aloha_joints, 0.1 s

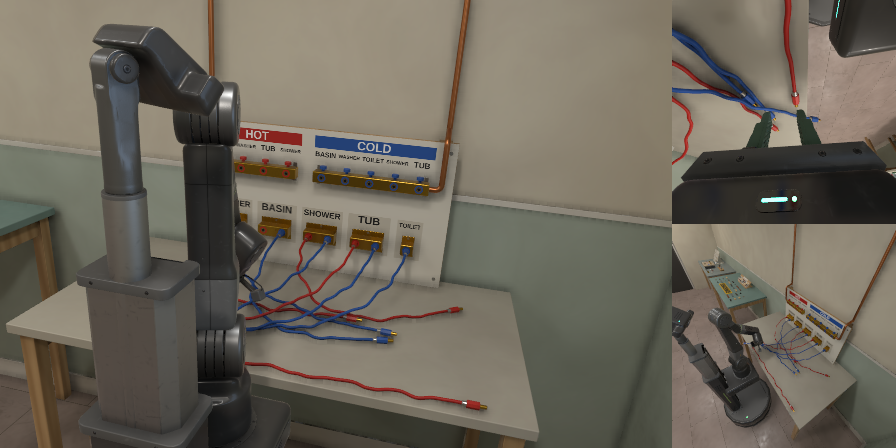R joints -20 6 126 41 43 -96, 273 130 905, 4 49 -87, -100 8 -1, 36. Torso joints 397. Base. Camera -701 -380 1531, 92 19 -34, 23 -97 6
[-0.343, 0.104, 2.203, 0.719, 0.743, -1.670, 0.32, 0.397, 0.000, 0.000, 0.000]

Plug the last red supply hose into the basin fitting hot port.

[-0.399, 0.147, 2.232, 0.796, 0.702, -1.767, 0.32, 0.397, 0.000, 0.000, 0.000]
